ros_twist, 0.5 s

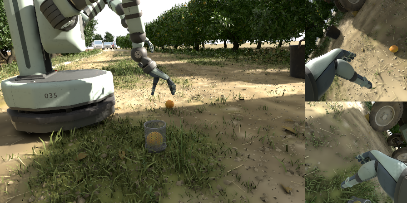R 468 -265 168, 0 -2 -100, 98 -20 0, 80, tips 12 -7 104, 18 86 105, 3 86 105, -11 86 103. L 473 150 342, 0 0 -100, -100 0 0, 81, tips 13 10 103, 18 -89 104, 3 -89 105, -11 -90 102. Camera 235 -1093 374, 21 94 -28, 97 -23 -4

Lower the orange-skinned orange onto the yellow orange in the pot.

right_twist: {linear: {x: 0.099, y: 0.212, z: -0.021}, angular: {x: 0.01, y: 0.00, z: 0.43}}
right_gripper: {position: 0.080}
right_thumb: {thumb_x: 0.000, thumb_y: 0.000, thumb_z: 0.000}
right_index: {index_x: 0.000, index_y: 0.000, index_z: 0.000}
right_middle: {middle_x: 0.000, middle_y: 0.000, middle_z: 0.000}
right_ring: {ring_x: 0.000, ring_y: 0.000, ring_z: 0.000}
left_twist: {linear: {x: 0.000, y: 0.001, z: 0.000}, angular: {x: 0.00, y: 0.00, z: 0.00}}
left_gripper: {position: 0.081}
left_thumb: {thumb_x: 0.000, thumb_y: 0.000, thumb_z: 0.000}
left_index: {index_x: 0.000, index_y: 0.000, index_z: 0.000}
left_middle: {middle_x: 0.000, middle_y: 0.000, middle_z: 0.000}
left_ring: {ring_x: 0.000, ring_y: 0.000, ring_z: 0.000}
